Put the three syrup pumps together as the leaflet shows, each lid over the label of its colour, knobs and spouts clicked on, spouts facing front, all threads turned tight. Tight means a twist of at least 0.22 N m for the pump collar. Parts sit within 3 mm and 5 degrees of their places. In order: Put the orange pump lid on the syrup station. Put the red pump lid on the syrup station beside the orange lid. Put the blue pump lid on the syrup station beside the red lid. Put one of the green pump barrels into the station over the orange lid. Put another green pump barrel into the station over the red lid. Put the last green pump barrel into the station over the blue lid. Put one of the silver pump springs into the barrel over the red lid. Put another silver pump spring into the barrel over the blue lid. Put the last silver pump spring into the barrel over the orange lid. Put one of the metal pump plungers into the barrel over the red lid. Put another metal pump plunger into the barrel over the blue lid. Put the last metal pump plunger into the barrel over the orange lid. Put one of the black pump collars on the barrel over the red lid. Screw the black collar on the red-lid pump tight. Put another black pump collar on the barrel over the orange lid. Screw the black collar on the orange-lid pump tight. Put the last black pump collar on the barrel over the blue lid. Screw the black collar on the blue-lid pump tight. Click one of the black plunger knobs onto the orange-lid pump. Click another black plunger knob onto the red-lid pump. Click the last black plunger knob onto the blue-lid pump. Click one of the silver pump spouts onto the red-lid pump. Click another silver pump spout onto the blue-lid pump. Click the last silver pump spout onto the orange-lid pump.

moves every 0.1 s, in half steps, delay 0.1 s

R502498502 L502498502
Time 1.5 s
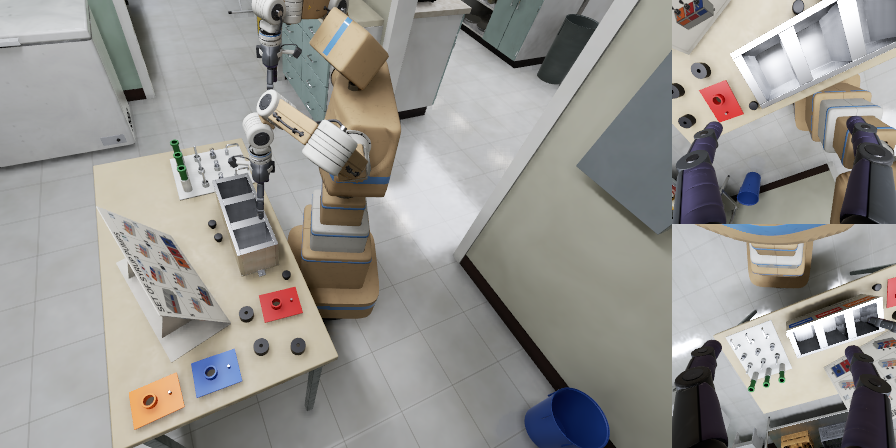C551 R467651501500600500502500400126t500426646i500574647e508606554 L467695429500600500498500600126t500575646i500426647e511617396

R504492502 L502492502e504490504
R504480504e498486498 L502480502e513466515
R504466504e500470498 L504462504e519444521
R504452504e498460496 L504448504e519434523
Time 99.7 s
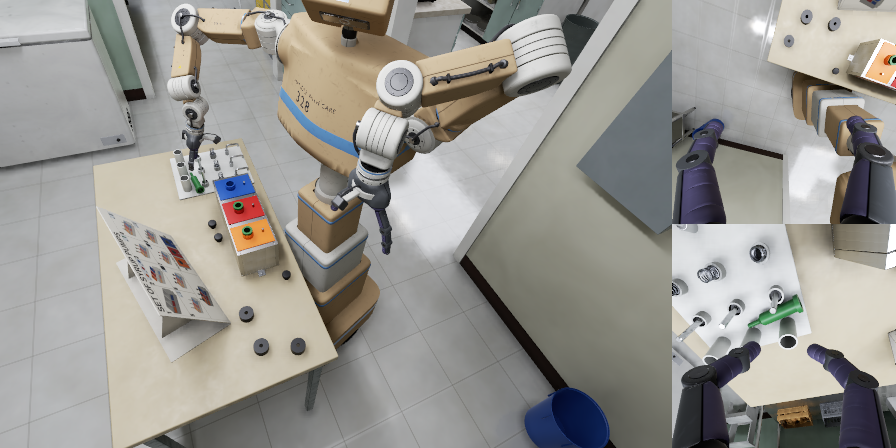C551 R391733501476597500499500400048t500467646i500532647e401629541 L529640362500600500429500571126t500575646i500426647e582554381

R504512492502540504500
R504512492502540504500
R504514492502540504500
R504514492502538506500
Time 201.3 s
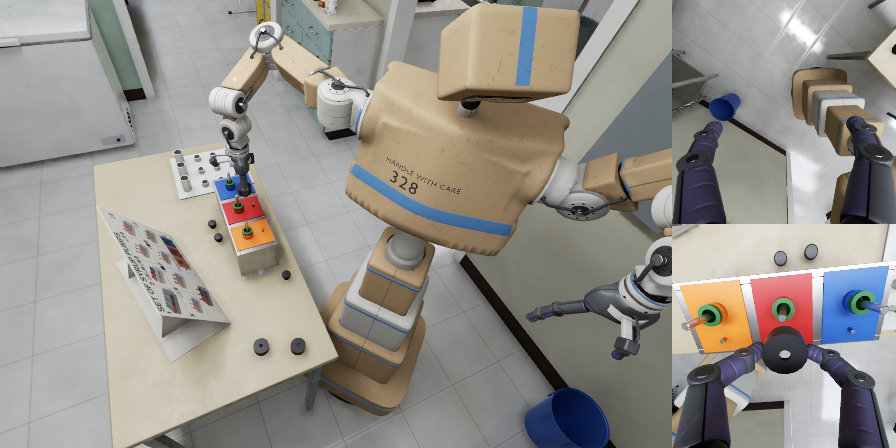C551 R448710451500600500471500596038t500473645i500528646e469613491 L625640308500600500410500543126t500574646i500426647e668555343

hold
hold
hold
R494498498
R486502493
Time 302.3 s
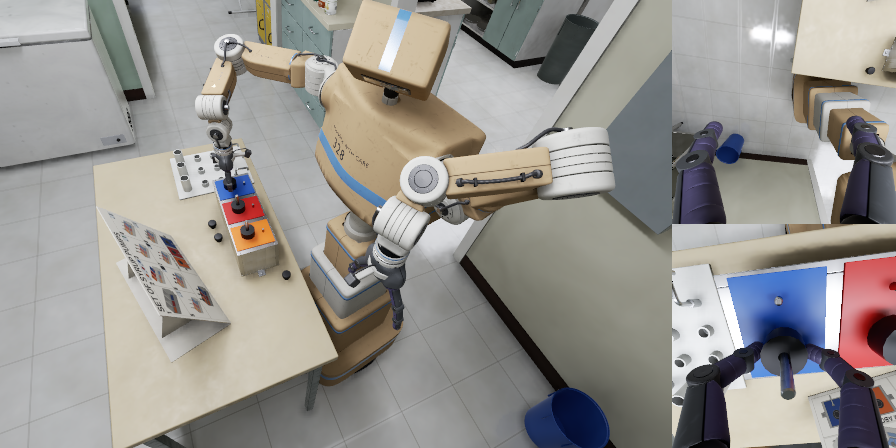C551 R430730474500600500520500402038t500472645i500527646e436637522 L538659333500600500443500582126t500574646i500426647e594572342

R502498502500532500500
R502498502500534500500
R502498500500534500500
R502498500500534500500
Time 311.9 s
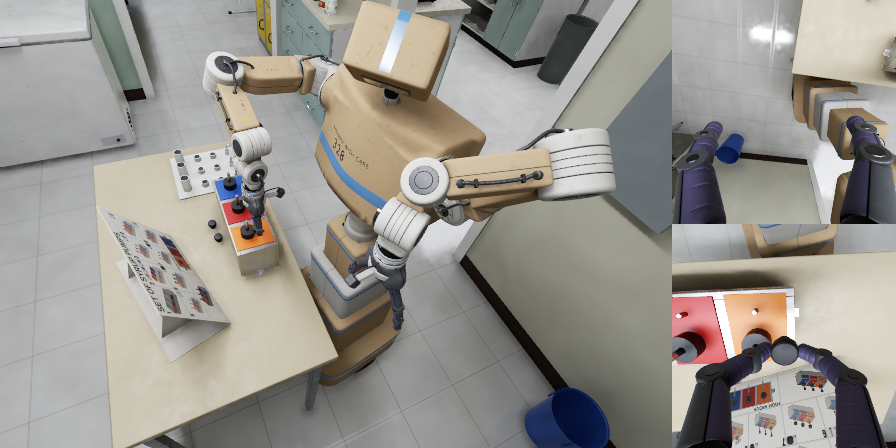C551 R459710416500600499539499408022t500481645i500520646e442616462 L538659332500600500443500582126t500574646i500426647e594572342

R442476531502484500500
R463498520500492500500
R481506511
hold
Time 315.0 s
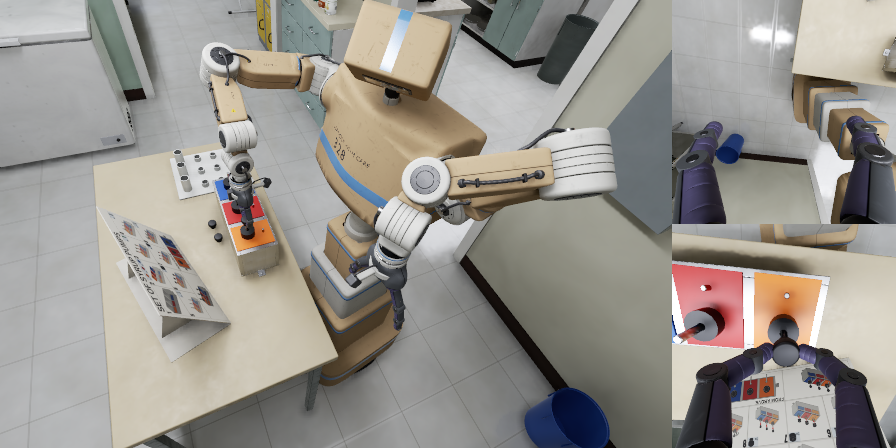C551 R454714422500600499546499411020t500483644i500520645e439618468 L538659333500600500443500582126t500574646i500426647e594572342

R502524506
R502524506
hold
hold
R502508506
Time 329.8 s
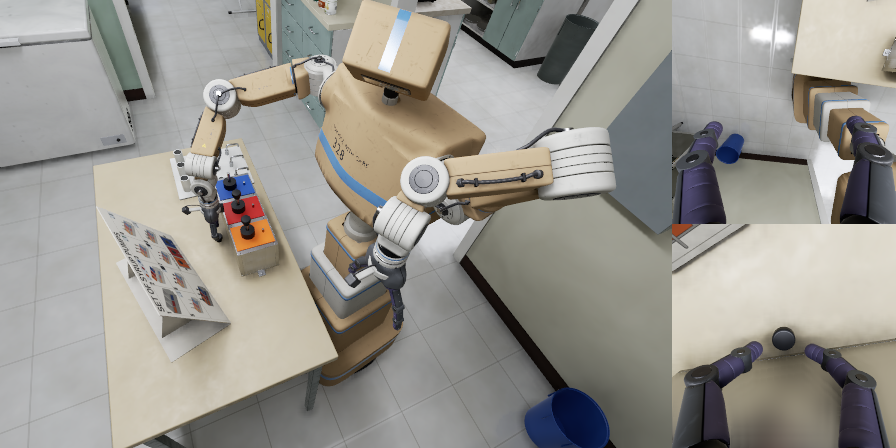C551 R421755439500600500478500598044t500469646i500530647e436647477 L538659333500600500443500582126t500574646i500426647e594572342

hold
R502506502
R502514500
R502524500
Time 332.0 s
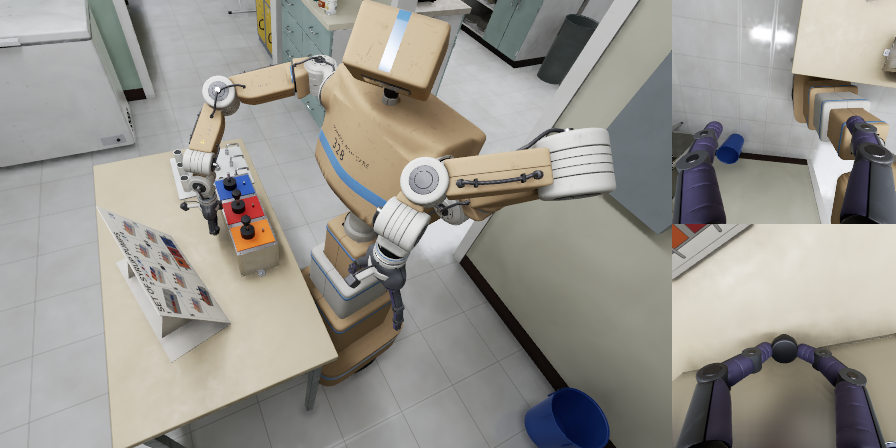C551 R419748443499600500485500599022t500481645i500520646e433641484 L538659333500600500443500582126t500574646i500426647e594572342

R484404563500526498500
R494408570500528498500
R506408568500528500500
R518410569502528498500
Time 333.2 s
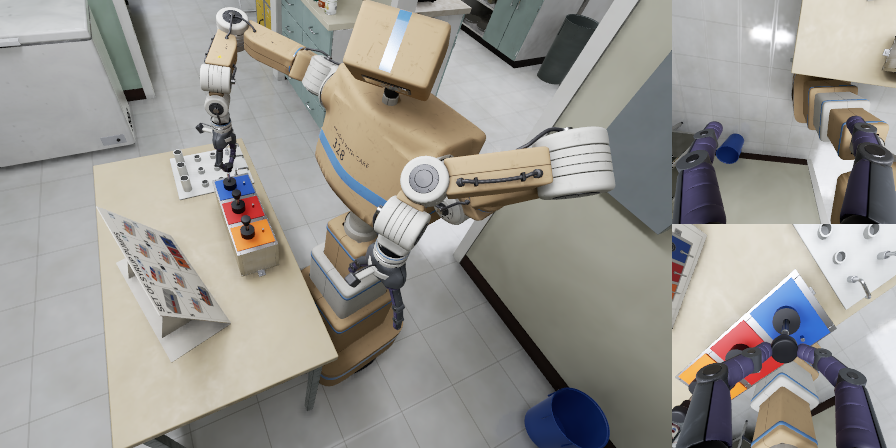C551 R432707474499600500530501595022t500481645i500520646e438619523 L538659333500600500443500582126t500574646i500426647e594572342

R504498500
hold
hold
R496500502
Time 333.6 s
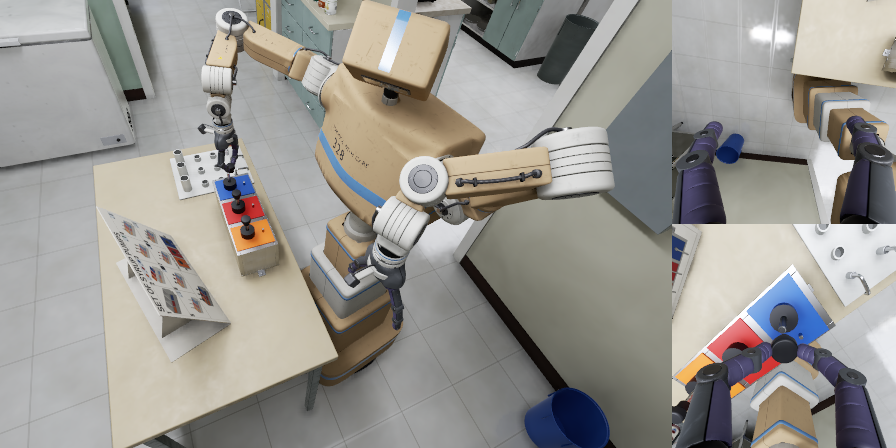C551 R433708474500600500530500595022t500481645i500520646e438619523 L538659333500600500443500582126t500574646i500426647e594572342

R490502501
R488504501
R492506502
R496506502
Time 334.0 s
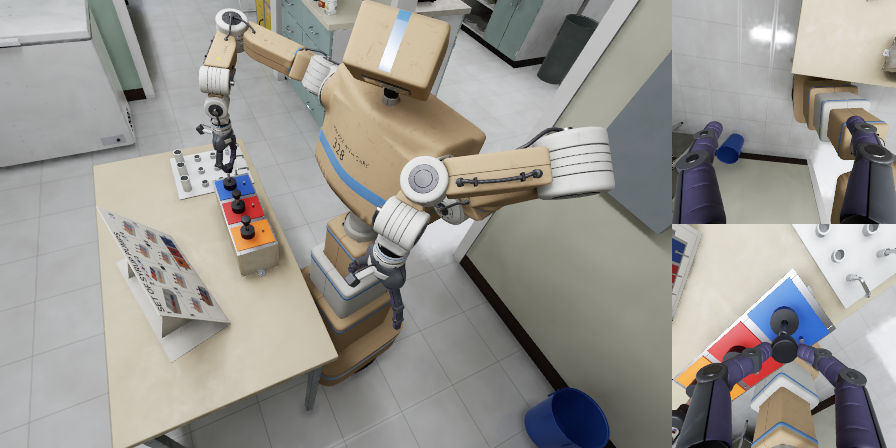C551 R431709474500600500530500595022t500481645i500520646e438620522 L538659333500600500443500582126t500574646i500426647e594572342

R500506500
R502506500
R502506500
hold
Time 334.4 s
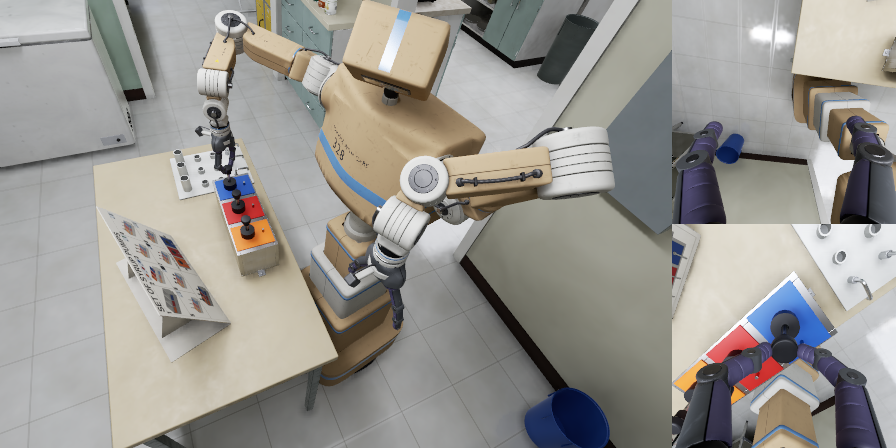C551 R430711474500600500530500595022t500481645i500520646e437620522 L538659333500600500443500582126t500574646i500426647e594572342

hold
hold
R502500502t500526487i500462479
R500504504t500539475i500448460
R500508504t500541472i500445455
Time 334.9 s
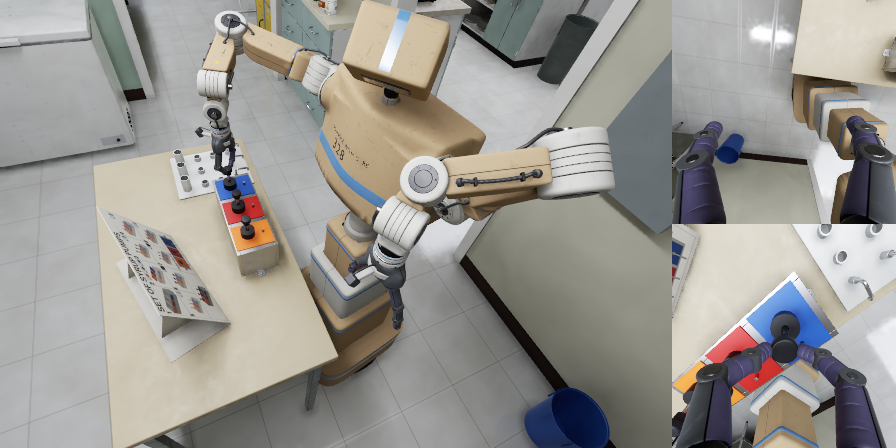C551 R430711474500600500530500595022t500481645i500519646e437621522 L538659333500600500443500582126t500574646i500426647e594572342

R502512504t500541472i500445454
R504514502t500540473
R504516500
R502522500t500539474i500445455
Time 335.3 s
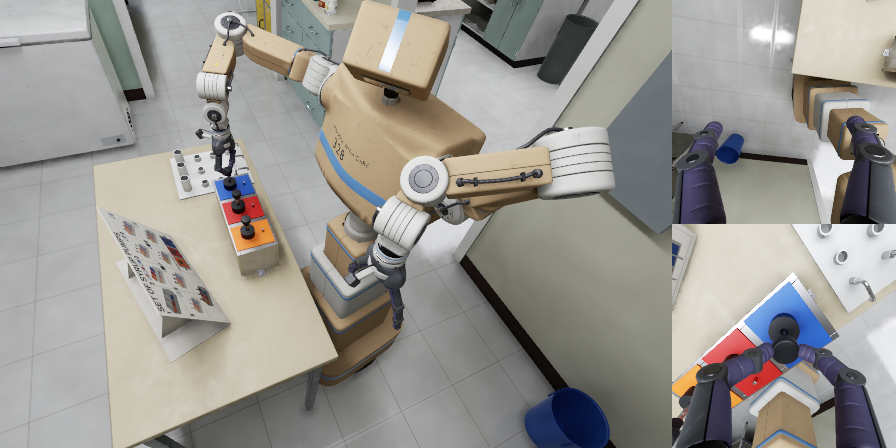C551 R430713474500600500530500595020t500483644i500520645e437622522 L538659333500600500443500582126t500574646i500426647e594572342

R502526502
hold
R502522506
hold
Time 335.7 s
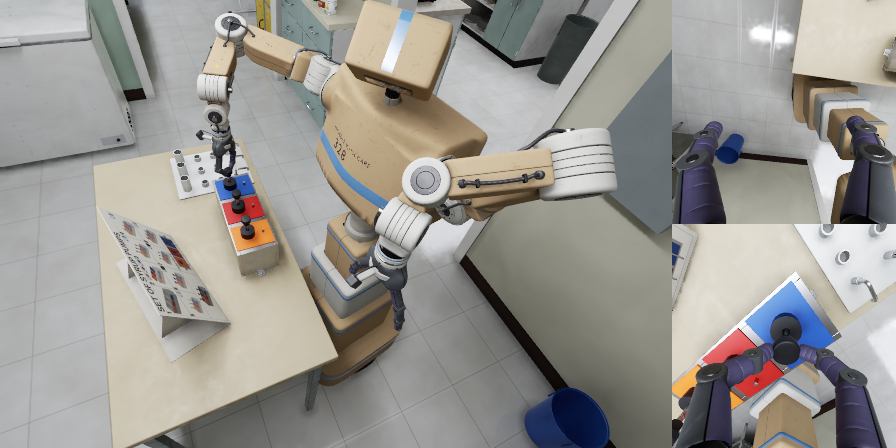C551 R430714474499600500530500595020t500483644i500520645e437622521 L538659332500600500443500582126t500574646i500426647e593572342

hold
R504508506
R504496506t500531483i500453471
R502494504t500511496i500481494
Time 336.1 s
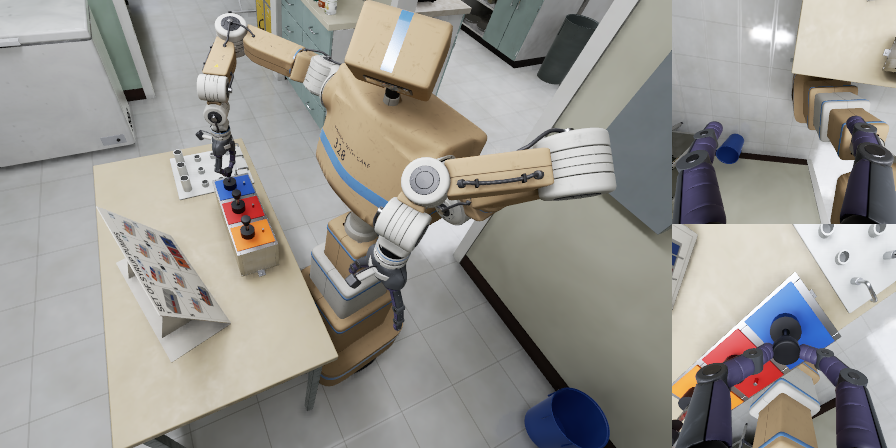C551 R430714474500600500530500595020t500483644i500520645e437622521 L538659332500600500443500582126t500574646i500426647e593572342

Rt500499500i500500501
R504496502t500497500i500503500
Rt500496500i500504500
Rt500493500i500506500
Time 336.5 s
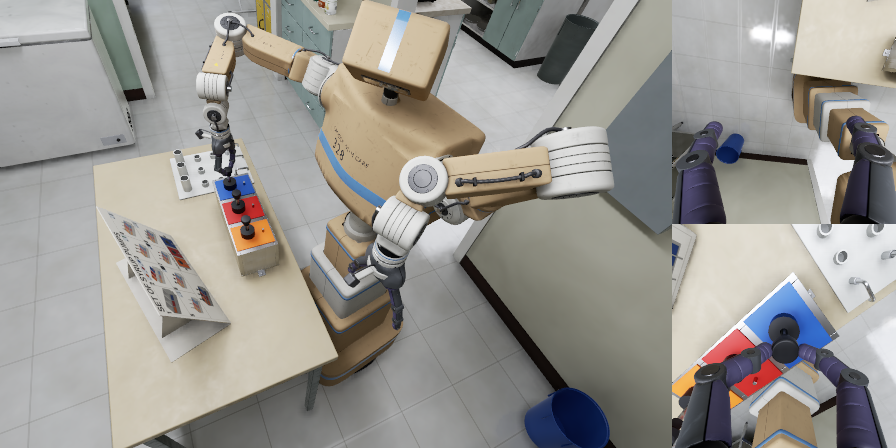C551 R430713474500600500530500595025t500480644i500522646e437622522 L538659333500600500443500582126t500574646i500426647e594572342

Rt500492501i500506500
hold
Rt500497501i500502500
Ri500500501
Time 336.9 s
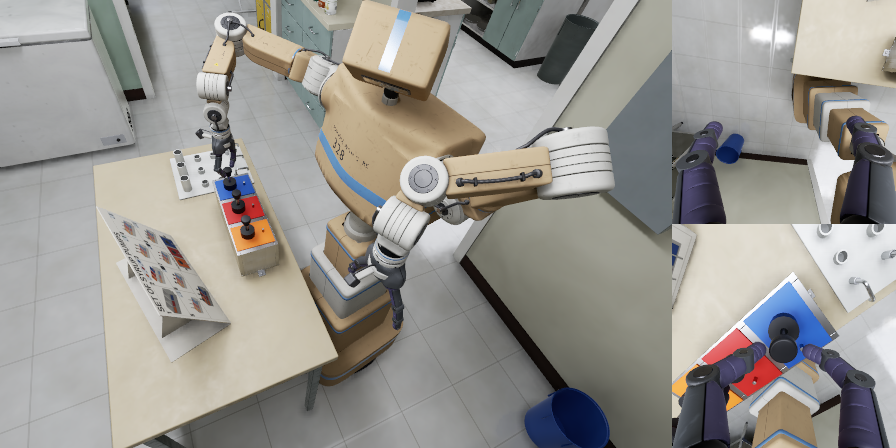C551 R430713474500600500530500595040t500472645i500528646e437622522 L538659333500600500443500582126t500574646i500426647e594572342

R502494500i500500501
R502482506500504500500
R499470514500510500500t500504500i500495500
R496464536500522500500
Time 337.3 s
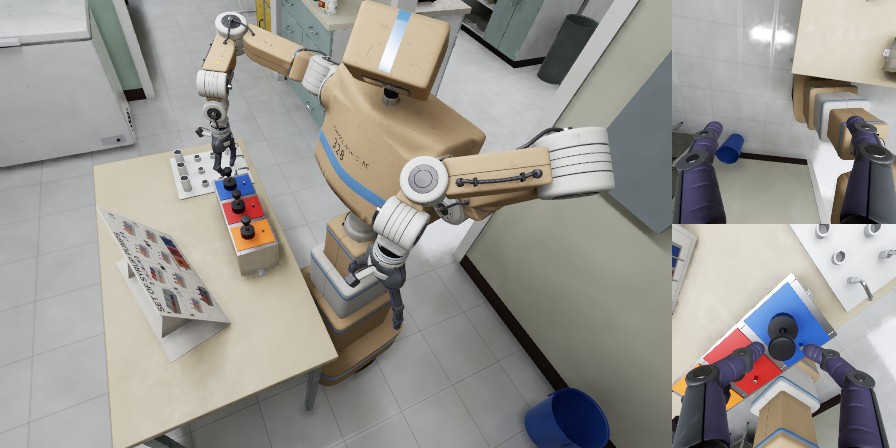C551 R430711475500600500532500595040t500471646i500528647e437621523 L538659333500600500443500582126t500574646i500426647e594572342

R491468558500536500500i500495500
R486498577500552500500t500504499i500493498
R483530589500568500500t500514496i500479493e534528564
R481552589500578500500t500504499i500492498
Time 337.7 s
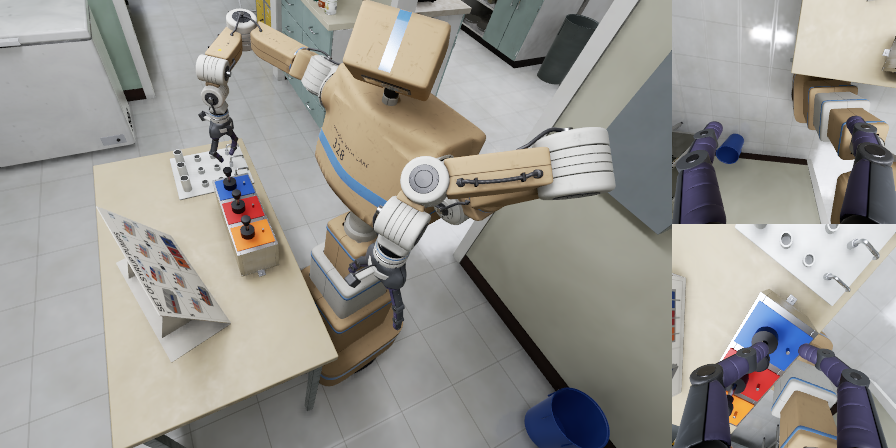C551 R426710490500600499565500576022t500479645i500518645e445624537 L538659333500600500443500582126t500574646i500426647e594572342

R481558583500582500500t500497502i500505502
R483560583502584500500
R485558581502584500500
R485560581502588500500t500499500
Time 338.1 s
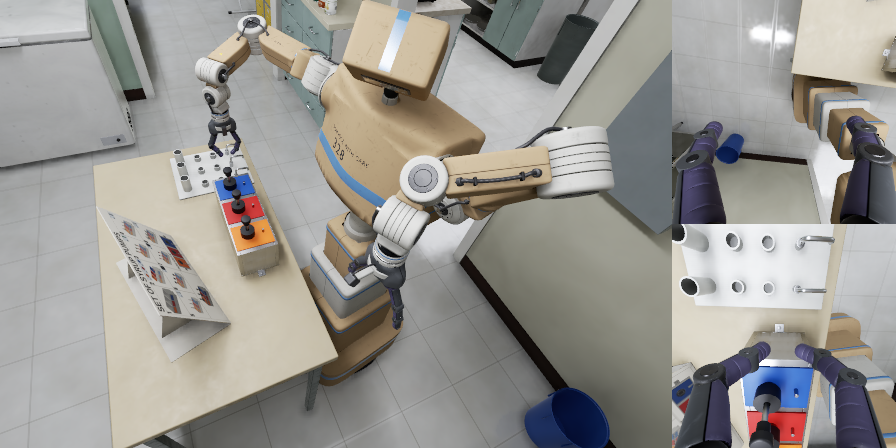C551 R422721506501600499594500533027t500477646i500521646e450630545 L538659333500600500443500582126t500574646i500426647e594573342

R483560583502586502500
R483562587500584502500
R483564587500578502500
R484562579500566502500
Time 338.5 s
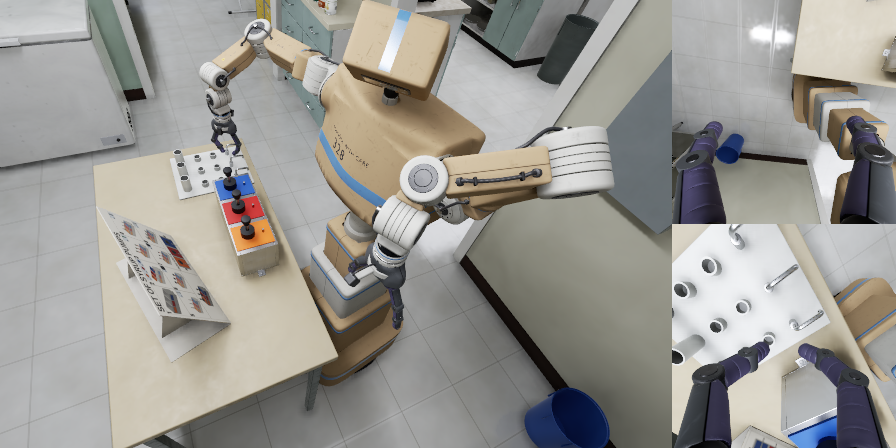C551 R418735524501600499596499472029t500477646i500523647e455635550 L538659333500600500443500582126t500574646i500426647e594573342

R486556567502550502500
R492542544502530502500
R499528524500514502500e494514492
R502514508e498512496
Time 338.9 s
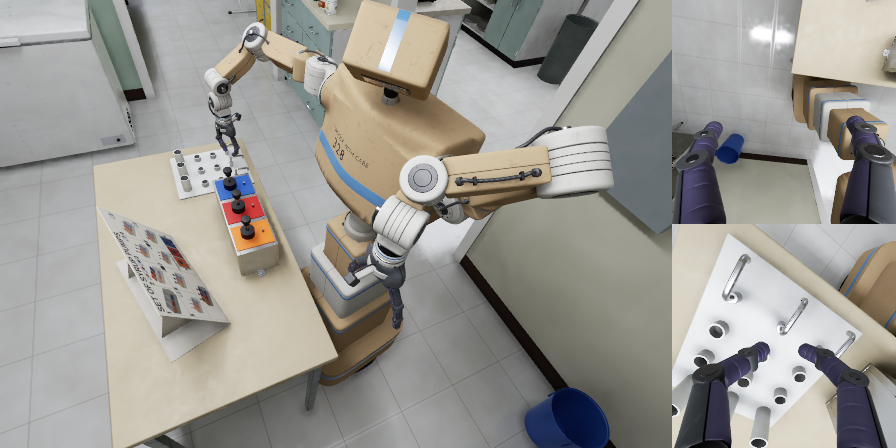C551 R415747536500600500582500443029t500477646i500523647e453638548 L538659333500600500443500582126t500574646i500426647e594573342

hold
R502496498
hold
hold
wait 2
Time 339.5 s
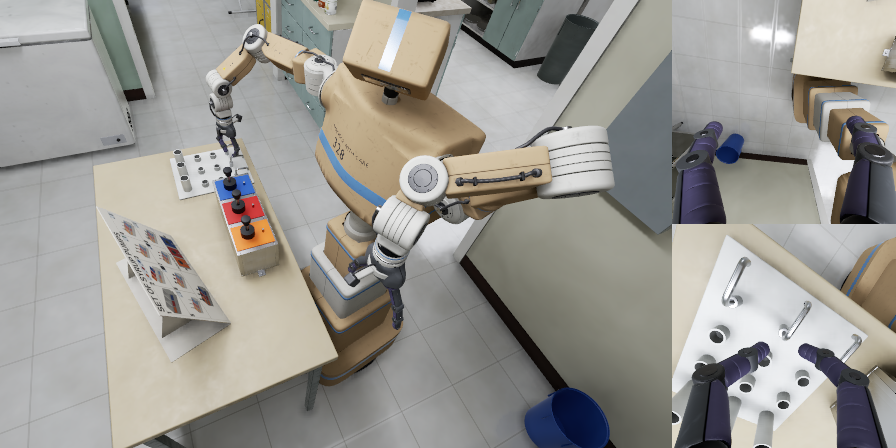C551 R415748536500600499582500443029t500477646i500523647e453639548 L538659333500600500443500582126t500574646i500426647e594572342

R502496498
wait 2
R502504498500502500500
R502514498
R504522500
R502528500
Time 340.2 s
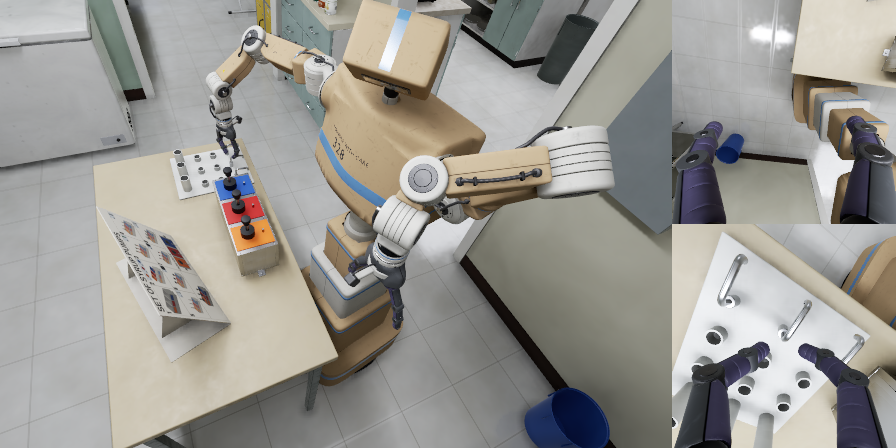C551 R415750536500600499581500442029t500477646i500523647e452639547 L538659333500600500443500582126t500574646i500426647e594572342

R502530500
R502528500502502500500
R502528498
R502528498t500505500i500495500
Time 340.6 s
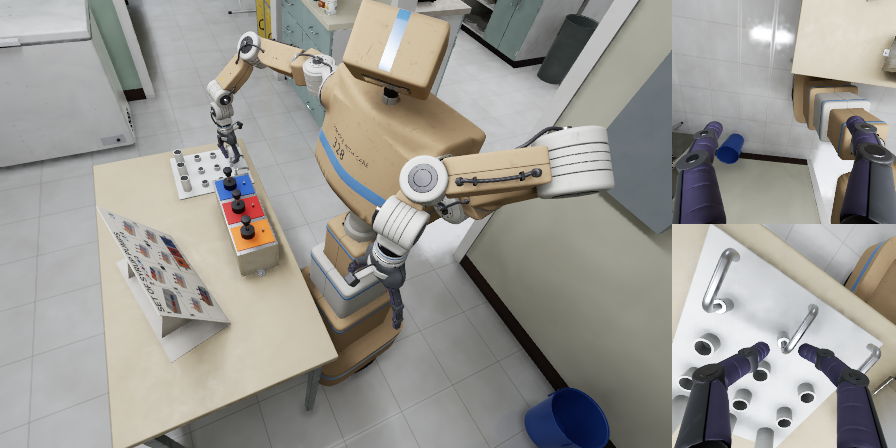C551 R415758536500600500581500441029t500477646i500523647e449643543 L538659333500600500443500582126t500574646i500426647e594572342

R504522500
R504514500i500495500
R502506500t500505500i500495500
Rt500505500i500495500
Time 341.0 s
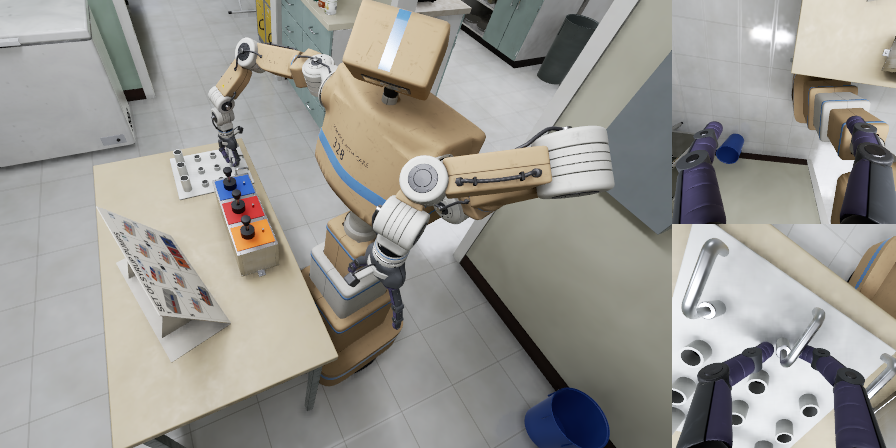C551 R415762536500600500581500441019t500482646i500518647e448646541 L538659333500600500443500582126t500574646i500426647e594572342

Ri500495500
Rt500505500i500495500
Rt500499500i500494500
Rt500503499i500495498
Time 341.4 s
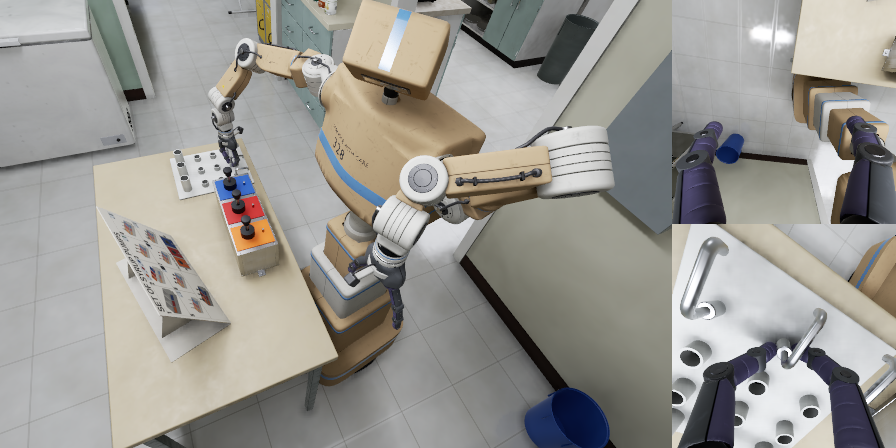C551 R415762536500600500581500441012t500486646i500514647e448646541 L538659333500600500443500582126t500574646i500426647e594572342

Rt500506497i500491495
Rt500511496i500488494
R502494498t500512495i500486493
R502480498t500516493i500478490
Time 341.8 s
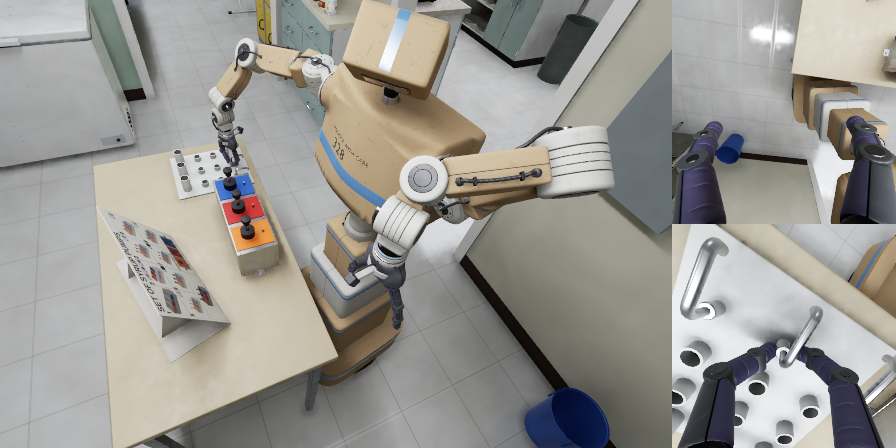C551 R415762536500600500581500441010t500486646i500513646e448646541 L538659333500600500443500582126t500574646i500426647e594572342

R506464496t500517492i500477488
R515444489i500476488
R529430480500500498500
R548430461
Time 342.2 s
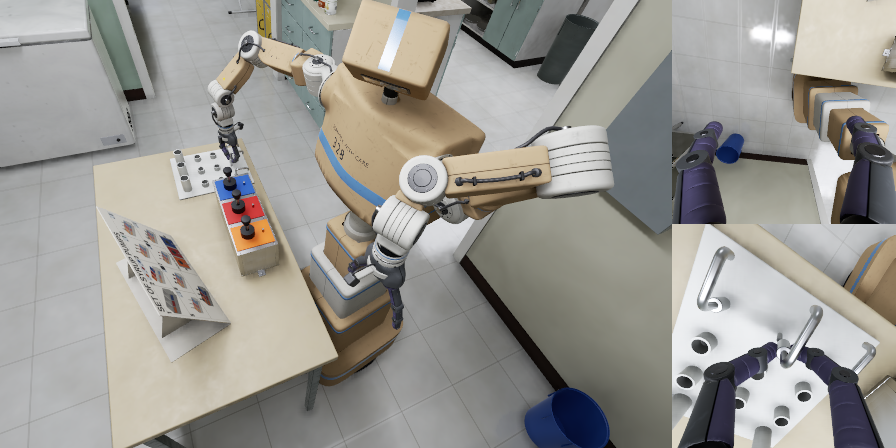C551 R418752534500600500581500441009t500487645i500512646e452640547 L538659333500600500443500582126t500574646i500426647e594572342

R565438444502500496500
R570442430
R568444424500500494500
R563448419500500494500
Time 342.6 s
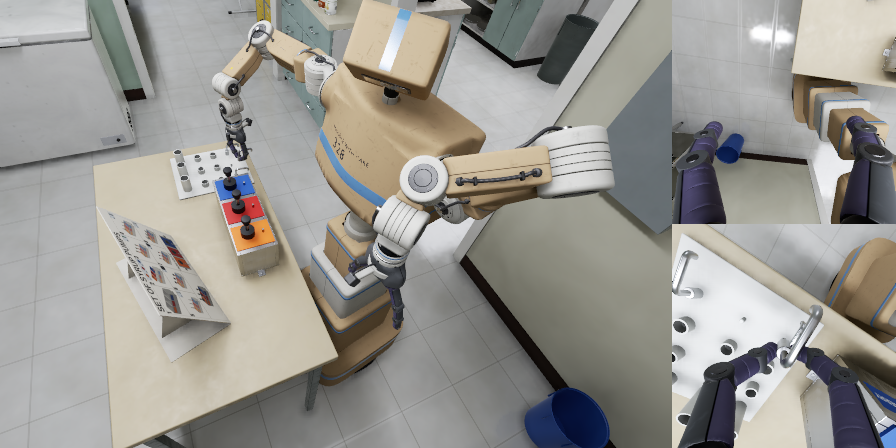C551 R429741523501600501581500441009t500487645i500512646e457637552 L538659333500600500443500582126t500574646i500426647e593572342

R559448415502500494500
R553448411502500494500
R549452409502500494500
R547460404502500492500
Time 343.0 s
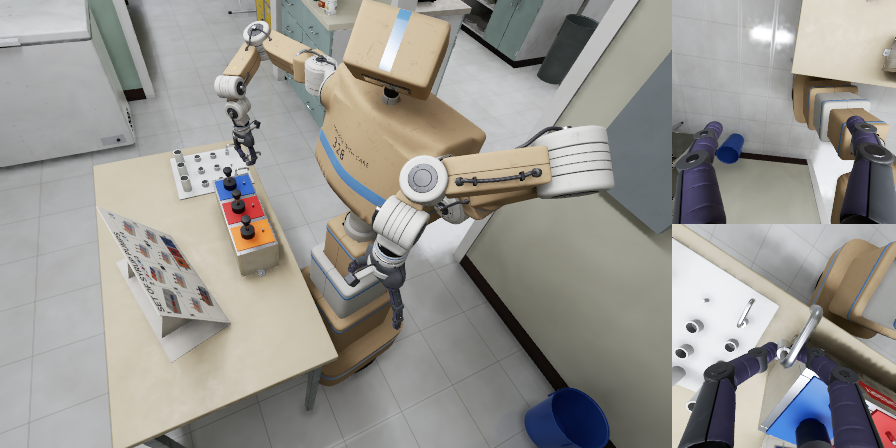C551 R442729503504600503581498441009t500487645i500512646e451636546 L538659333500600500443500582126t500574646i500426647e593572342

R546470400
R540478394500500494500e432486396
R536480390500500494500e435470380
R526482393502500494500e447470375
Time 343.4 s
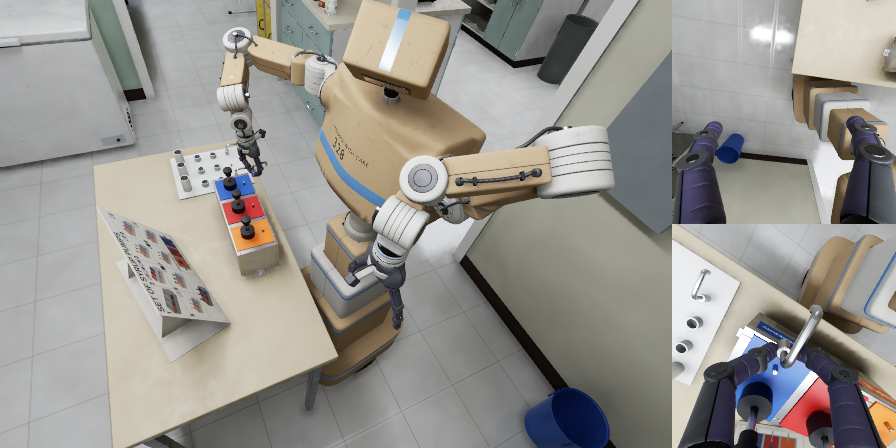C551 R450725481508600504581496441009t500487645i500512646e437633525 L538659333500600500443500582126t500574646i500426647e593572342

R522484393e461468376
R514486393500500496500e477476379
R505490402e488488399
R500500430e498502428
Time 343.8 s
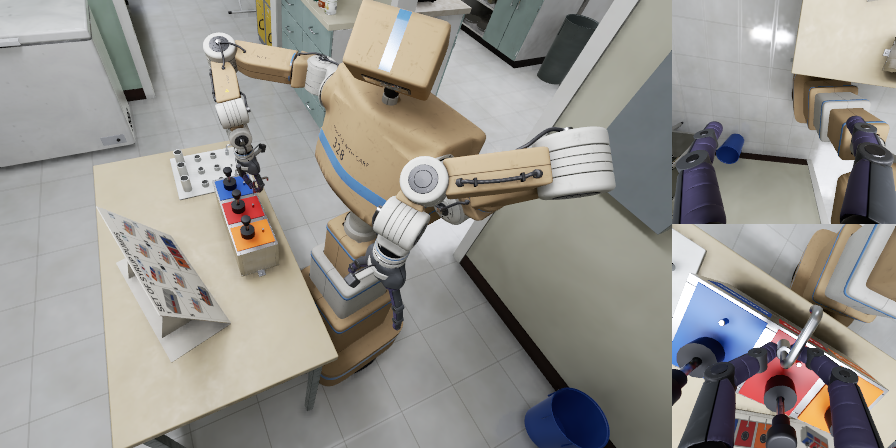C551 R453722459511599506581495441009t500487645i500512646e432629500 L538659333500600500443500582126t500574646i500426647e594572342

R498508458
R499508484
R500502496
R502498502
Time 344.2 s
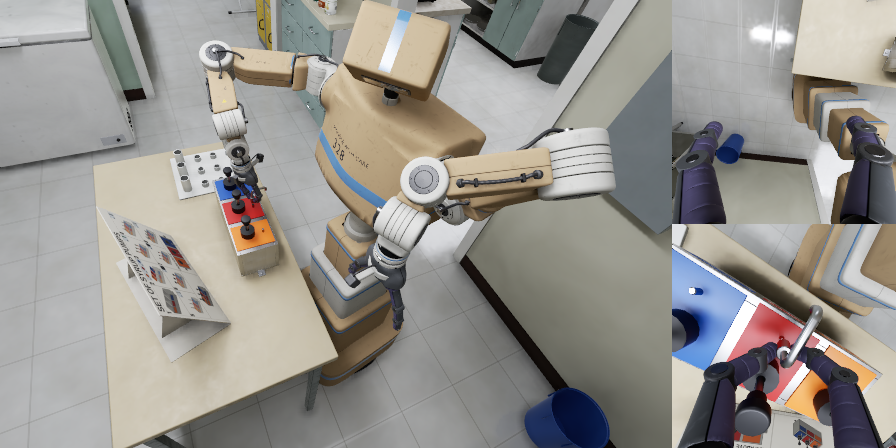C551 R453724453511599506581494441009t500487645i500512646e432630494 L538659333500600500443500582126t500574646i500426647e594572342

hold
hold
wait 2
R500498504
hold
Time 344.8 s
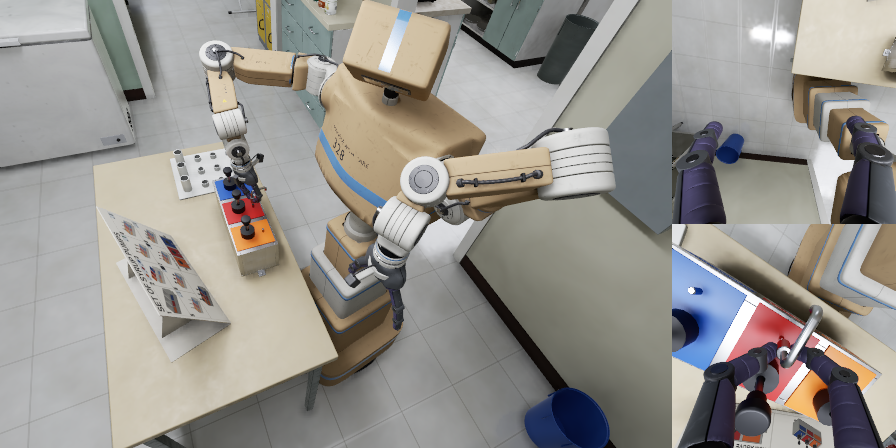C551 R453724453511599505581494442009t500487645i500512646e432630494 L538659333500600500443500582126t500574646i500426647e594572342

hold
R502498502
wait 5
R502502500502504500500
R502506500502508502500
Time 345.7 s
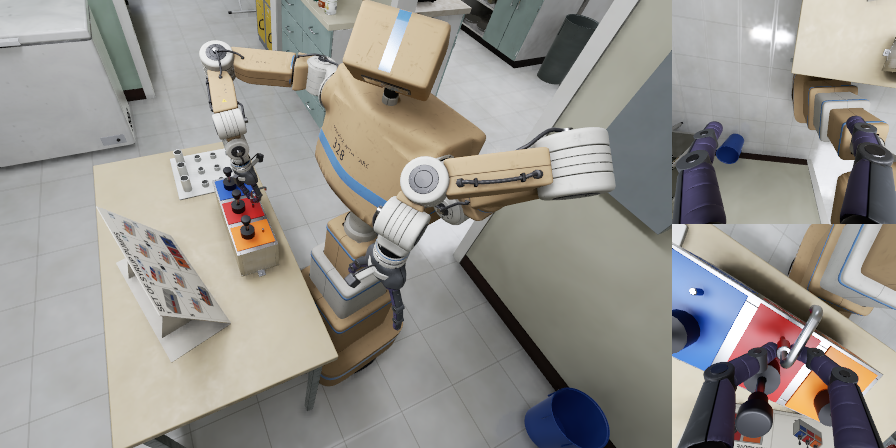C551 R453724453511599505581494441009t500487645i500512646e432630495 L538659333500600500443500582126t500574646i500426647e594572342

R502510500504508504500
R502510500502508504500
R502510500
R500508500
